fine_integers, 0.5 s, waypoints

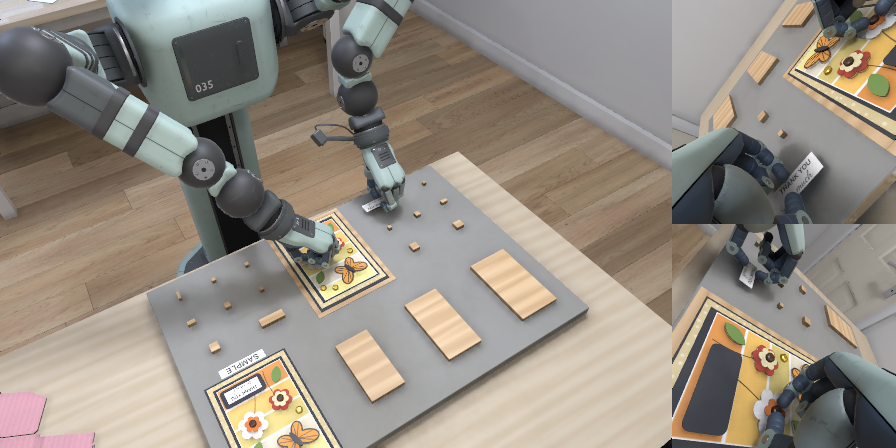R 485 -12 824, 0 0 -100, 50 86 0, 2, tips 15 28 90, 16 47 91, 6 37 57, -8 35 51. L 430 156 822, -1 0 -100, -100 0 1, 6, tips 14 -24 90, 15 -50 91, 6 -36 60, -8 -34 54. Base. Camera 1006 -243 1516, -61 32 -73, 51 86 -5
48549,-1182,82418,-8173,-30321,52,174,1458,2753,8990,1572,4654,9085,574,3719,5703,-819,3463,5135,43015,15649,82182,22123,-22208,-11,641,1412,-2424,8976,1518,-5003,9083,574,-3647,5999,-816,-3364,5351,0,0,0

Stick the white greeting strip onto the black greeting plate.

48447,-1354,82618,-8173,-30327,-61,323,1465,2711,9001,1468,4871,9196,574,3719,5691,-818,3468,5154,42913,15478,82982,22270,-22067,-32,393,1412,-2577,8989,1495,-4871,9021,574,-3646,5766,-815,-3468,5059,5,-10,-3
